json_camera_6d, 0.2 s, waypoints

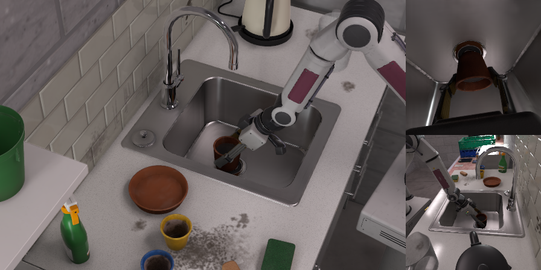R 65 49 1987, -57 43 71, -33 67 -67, 80. Camera 2241, 2 -70 -71
{"arm": {"position": [0.065, 0.049, 1.987], "rotation": [0.756, 0.609, 0.238, -0.329, 0.668, -0.667], "gripper": 0.080}}

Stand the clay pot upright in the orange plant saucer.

{"arm": {"position": [0.065, 0.029, 1.968], "rotation": [0.755, 0.612, 0.237, -0.333, 0.668, -0.665], "gripper": 0.072}}
